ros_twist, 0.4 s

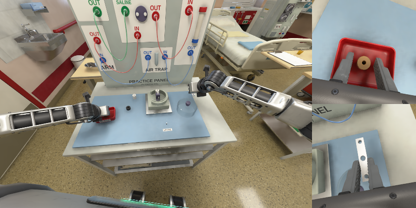R 596 -155 129, 60 12 -79, 20 -98 0, 15. L 446 348 48, 56 19 -81, 31 -95 0, 40. Base. Head 6 48. Camera 118 8 534, 66 7 -75, 11 -99 0

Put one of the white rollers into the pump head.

right_twist: {linear: {x: 0.000, y: 0.000, z: 0.000}, angular: {x: 0.00, y: 0.00, z: 0.00}}
right_gripper: {position: 0.000}
left_twist: {linear: {x: 0.010, y: -0.009, z: 0.086}, angular: {x: 0.00, y: 0.00, z: -0.02}}
left_gripper: {position: 0.040}
cmd_vel: {linear: {x: 0.000, y: 0.000}, angular: {z: 0.000}}
head: {pan: 0.00, tilt: 0.00}
